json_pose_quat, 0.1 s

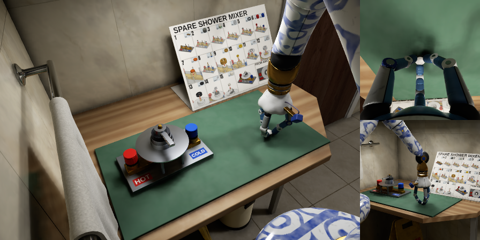R 471 -195 26, 1 0 -100, 64 77 0, 15, tips 0 -16 146, 14 8 146, -14 7 146. Camera 76 300 566, 69 -34 -64, -48 -87 -6
{"arm": {"position": [0.471, -0.195, 0.026], "rotation": [0.005, 0.339, 0.941, 0.001], "gripper": 0.015, "thumb": [0.000, -0.016, 0.146], "index": [0.014, 0.008, 0.146], "middle": [-0.014, 0.007, 0.146]}}

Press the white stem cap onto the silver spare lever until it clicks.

{"arm": {"position": [0.471, -0.195, 0.030], "gripper": 0.002, "thumb": [0.000, -0.013, 0.144], "index": [0.009, 0.005, 0.144], "middle": [-0.008, 0.005, 0.144]}}
